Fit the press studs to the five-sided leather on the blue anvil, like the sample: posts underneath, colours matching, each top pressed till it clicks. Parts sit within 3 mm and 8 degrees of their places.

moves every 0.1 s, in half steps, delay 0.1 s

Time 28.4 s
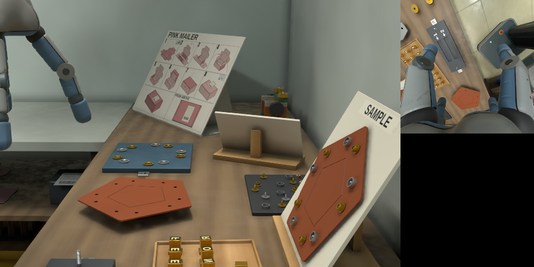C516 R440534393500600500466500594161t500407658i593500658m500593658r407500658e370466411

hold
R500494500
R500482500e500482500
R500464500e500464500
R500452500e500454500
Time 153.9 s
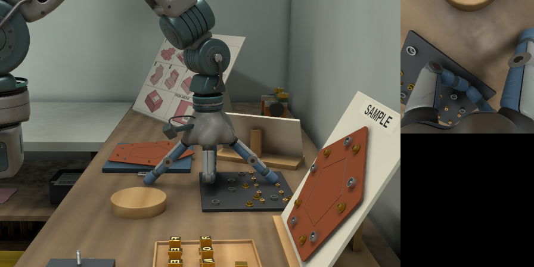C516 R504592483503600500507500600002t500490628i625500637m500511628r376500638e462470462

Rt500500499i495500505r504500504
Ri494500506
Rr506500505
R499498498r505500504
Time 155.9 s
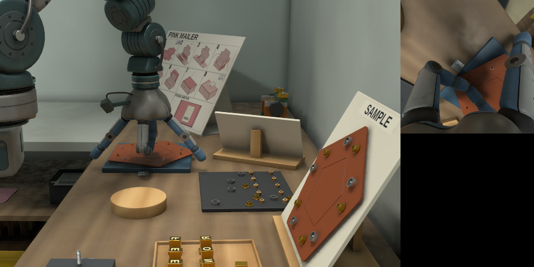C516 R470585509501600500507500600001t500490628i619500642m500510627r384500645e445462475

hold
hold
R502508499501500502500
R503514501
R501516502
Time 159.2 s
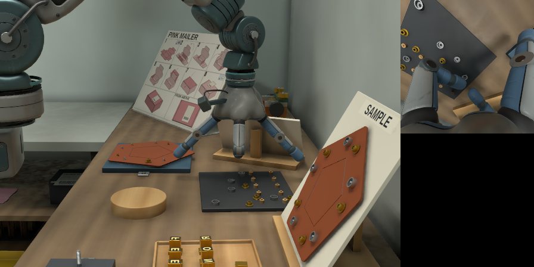C516 R520583494499600500507500600013t500484627i624500638m500516627r376500638e469474467

R504512500
hold
hold
hold
R497512499
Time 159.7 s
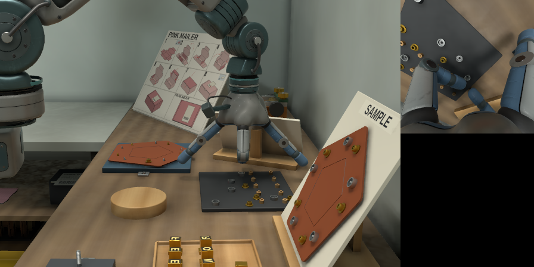C516 R521584494500600500507500600013t500484627i624500638m500516627r376500638e470474468

R497524499
R500530500
R500530500
R500524500
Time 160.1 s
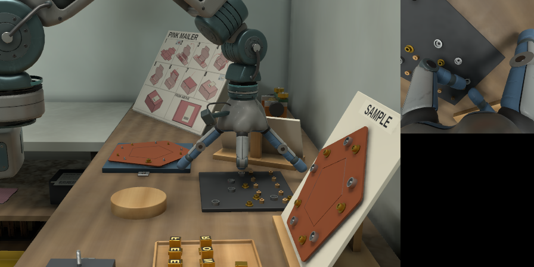C516 R520589494500600500507500600013t500484627i624500638m500516627r376500638e472477469

R500514500
hold
hold
hold
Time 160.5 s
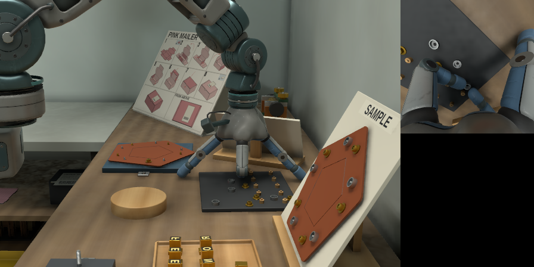C516 R520592494500600500507500600013t500484627i624500638m500516627r376500638e473478469

Rt500505500m500495500
hold
Rt500505500
Rm500500501
Rt500500499i498500502m500499499r501500501
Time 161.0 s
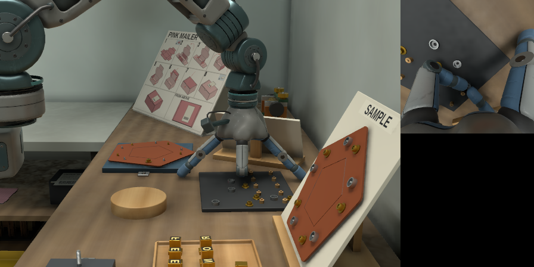C516 R520592494500600500507500600005t500488628i624500638m500512628r376500638e473478469

Ri496500504m500499498r502500502
Ri494500505r503500503
Ri496500503r503500503
hold
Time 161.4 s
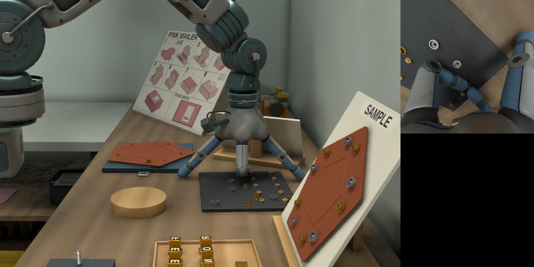C516 R520592494500600500507500600006t500488627i621500641m500512627r378500640e473478469

Rt500501500i495500504m500499500r502500502
hold
R500496500
R500484500
